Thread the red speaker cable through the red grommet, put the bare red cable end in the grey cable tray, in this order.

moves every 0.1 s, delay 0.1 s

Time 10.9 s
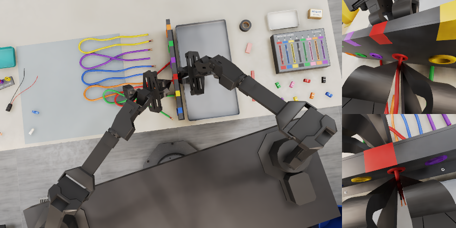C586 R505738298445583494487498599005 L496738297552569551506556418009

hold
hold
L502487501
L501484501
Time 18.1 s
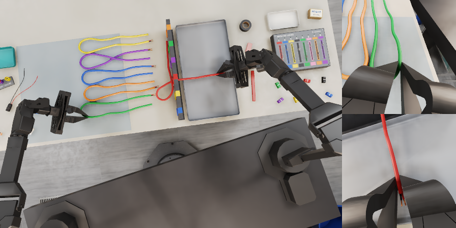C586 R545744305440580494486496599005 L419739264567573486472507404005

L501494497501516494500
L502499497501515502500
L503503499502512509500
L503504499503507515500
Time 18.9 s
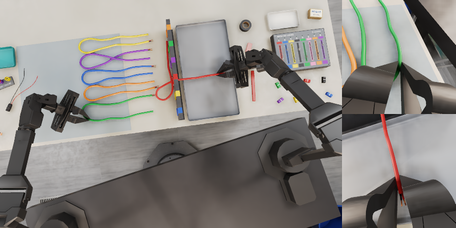C586 R545744305440580494486496599005 L419745262552581474455500411005

hold
hold
hold
R505495504502501500530 L502482502505500500511
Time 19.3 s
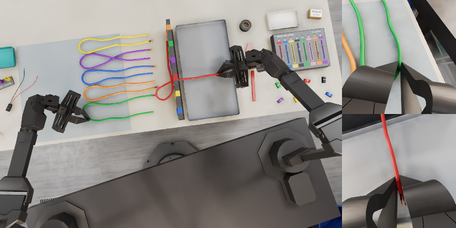C586 R545744305440580494486496599005 L419745262550583476455501411005

R502493503502500501500 L502481502
R501491503502500502500 L502480502
R500488503 L502477502
R502478504503501502500 L503468503
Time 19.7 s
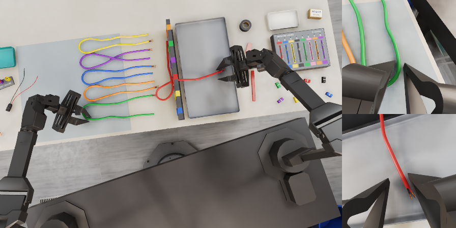C586 R545743306440580494486496599035 L419745262549583476455500411016

R503465505504501502503 L507459505505499499514
R506451504 L514452509506496499500
R510439502506500503511 L523451514507491498500
R514433495 L534457518506485498500
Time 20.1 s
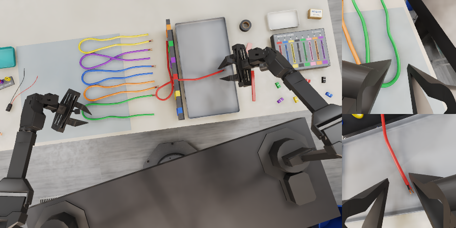C586 R547737305440580494486497599049 L422739263550583477459500409030

R517431488506500502513 L544465522505480498500
R519432483 L551476526504476498500
R519435480505500502504 L555485527503475498500
R516445482 L556489528503475498500
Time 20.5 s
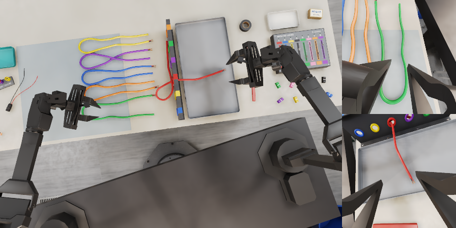C586 R552721301440580495486496599066 L435735269554583489482499402030

R512456486 L555492527502475498500
R508468491 L553494526501475498500
L550492525502476498500
L542491522502481498500
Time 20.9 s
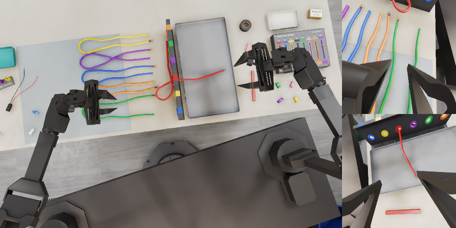C586 R555714297440580495486496599066 L451735277556583504510498400030

L532491517503486499500
L519492512
hold
L505492505
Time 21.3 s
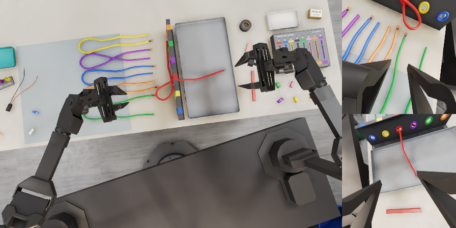C586 R556714297440580495486496599066 L458734280555583511521499402030

L503492504502499499500
hold
L503493503502499499497
L504500503502499500500
L507508502502499501496
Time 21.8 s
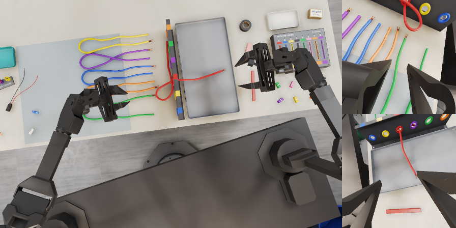C586 R556714297440580495486496599066 L458734280555583512522499402027

L511518502502498502500
L514524502502498502500
L516523504
L515518505502499501500
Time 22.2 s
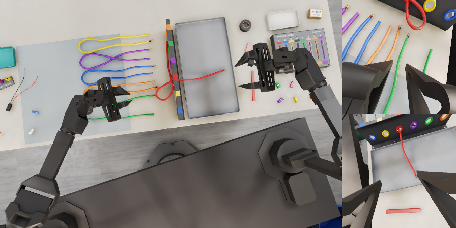C586 R556714297440580495486496599066 L461740281553584514524501403023

L513512506502500500500
L511505506503500499500
L508500506
L505497504503500499477
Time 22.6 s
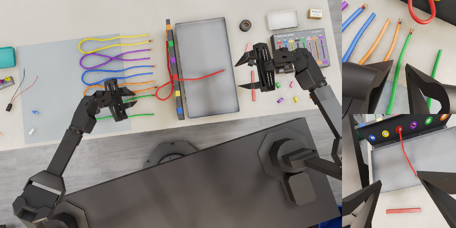C586 R556714297440580495486496599066 L464746282552584514524501403024

L504499502
L503497501
L502485499503500499500
L502472495504500498500
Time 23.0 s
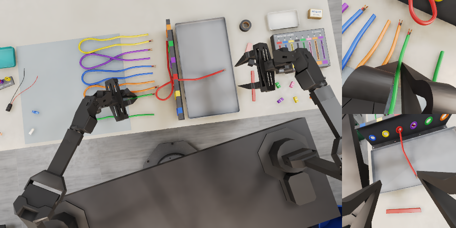C586 R556713297440580495486496599066 L464746282553584515524502403006

L503468489505502498500
L505467483505504498500
L507468479505508498500
L509471477505511498500
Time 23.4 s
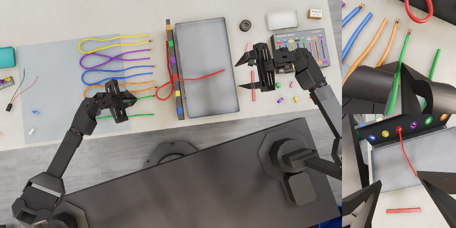C586 R556713297440580495486496599066 L464745279552584513522502402006

L509475476505513498500
L508477477505513498500
L506477482504510497500
L505475487504507497510
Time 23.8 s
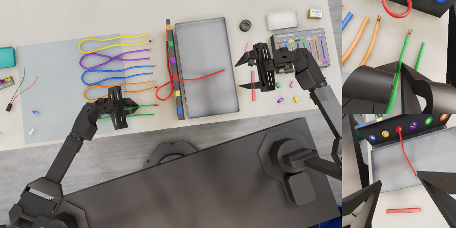C586 R556713297440580495486496599066 L466746272553584507509503400006

L501471495
L498464500505501498500
L493453501
L489442501506499498540
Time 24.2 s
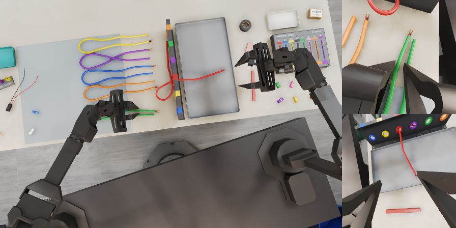C586 R556713297440580495486496599066 L466745269554584504505501400016

L486429498506499498540
L484420494506499497520
R500486500 L483416489
L483417485
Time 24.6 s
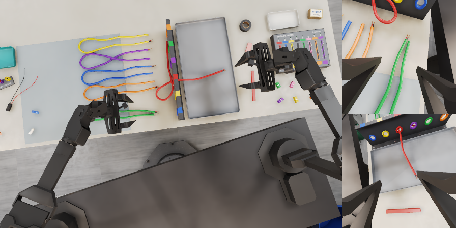C586 R556713297440580495486496599066 L462733267554584504506501400066

L486426486506500498500
L490438489
L494453493
L496465496
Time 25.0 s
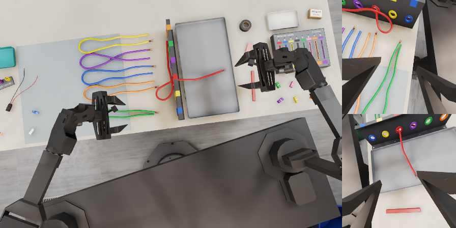C586 R556713297440580495486496599066 L458718263554584504506502400066

hold
hold
hold
hold
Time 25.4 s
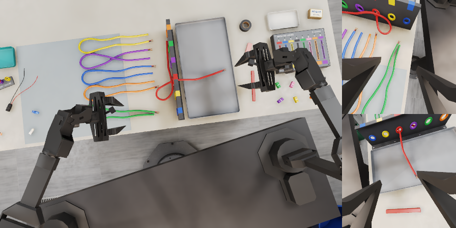C586 R556713297440580495486496599066 L457717263554584504506502400066

hold
hold
hold
hold
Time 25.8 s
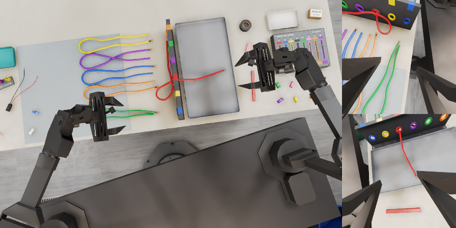C586 R556713297440580495486496599066 L457716263554584504506502400066

hold
hold
hold
hold
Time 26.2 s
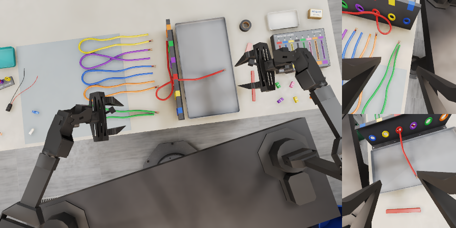C586 R556713297440580495486495599066 L457716263554584504506502400066

done
